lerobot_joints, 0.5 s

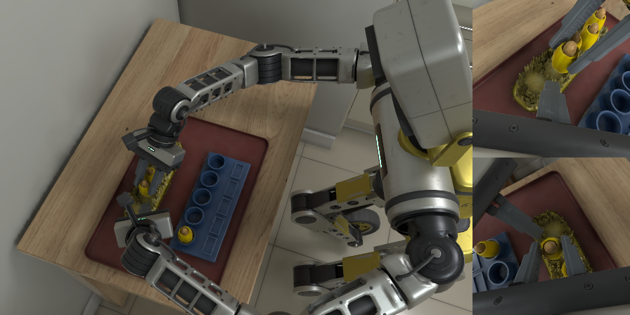R joints 76 13 -60 68 -108 73 -10, 603 27 851, 32 51 -80, 84 -54 0, 30. L joints 73 29 -64 65 -78 66 -49, 601 74 823, 18 -70 -69, -97 -25 0, 0. Torso joints 241. Base. Camera 398 430 1725, 0 -48 -88, -100 -3 2
{"right_j1.pos": 75.8, "right_j2.pos": 12.5, "right_j3.pos": -59.5, "right_j4.pos": 68.2, "right_j5.pos": -108.2, "right_j6.pos": 72.5, "right_j7.pos": -9.6, "right_grip.pos": 28, "left_j1.pos": 73.5, "left_j2.pos": 29.2, "left_j3.pos": -64.1, "left_j4.pos": 65.5, "left_j5.pos": -77.5, "left_j6.pos": 66.5, "left_j7.pos": -48.5, "left_grip.pos": 0, "t1.pos": 240.7, "forward.pos": 0.0, "left.pos": 0.0, "turn_left.pos": 0.0}

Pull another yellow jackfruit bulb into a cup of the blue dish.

{"right_j1.pos": 71.2, "right_j2.pos": 14.7, "right_j3.pos": -62.9, "right_j4.pos": 93.5, "right_j5.pos": -121.5, "right_j6.pos": 77.2, "right_j7.pos": 20.4, "right_grip.pos": 19, "left_j1.pos": 73.4, "left_j2.pos": 29.0, "left_j3.pos": -64.3, "left_j4.pos": 65.1, "left_j5.pos": -77.7, "left_j6.pos": 66.5, "left_j7.pos": -48.7, "left_grip.pos": 0, "t1.pos": 241.1, "forward.pos": 0.0, "left.pos": 0.0, "turn_left.pos": 0.0}
